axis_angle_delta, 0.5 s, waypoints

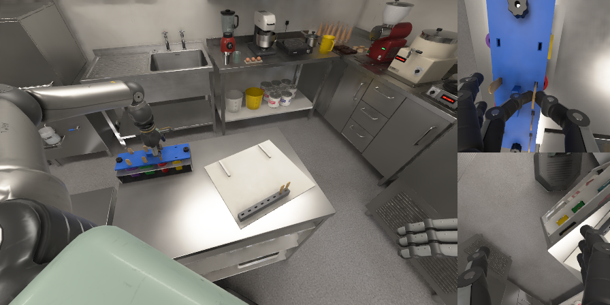R 377 -304 367, 0 0 -100, 0 100 0, 126, tips 0 -75 145, 23 74 147, 0 74 147, -23 74 147. L 496 564 140, 6 6 -100, -78 -62 -8, 0, tips 0 9 144, 23 -78 145, 0 -6 146, -23 -78 145. Base. Head 25 47. Camera 126 35 749, 61 29 -74, 43 -90 0

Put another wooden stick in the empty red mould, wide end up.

right position: 0.0 0.0 0.0; rotation: 0.98 0.19 0.02 0.1
left position: 0.0 0.1 -2.4; rotation: 0.08 -0.98 0.19 0.1; thumb: 0.0 -0.7 -0.3; index: 0.0 0.0 0.0; middle: 0.0 1.3 -0.6; ring: 0.0 0.0 0.0
base: 0.0 0.0 0.0
head: -0.1 0.0
